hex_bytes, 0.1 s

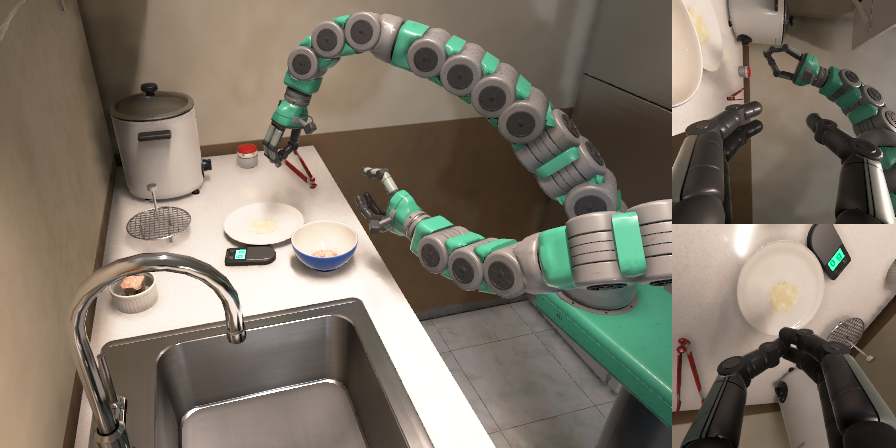R -138 544 1151, -34 94 -8, -66 -30 -68, 0, tips 0 -1 143, 12 3 145, -12 2 145. L 67 524 979, -58 -10 81, 6 -99 -8, 48, tips 0 33 146, 12 -32 147, -12 -32 147. Camera 718, 0 53 85, 100 -1 0

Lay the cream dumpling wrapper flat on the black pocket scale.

82F7BF851849826877FF080077E81E80087981C80087881C8008008008008008009D3800800800800800800800800800
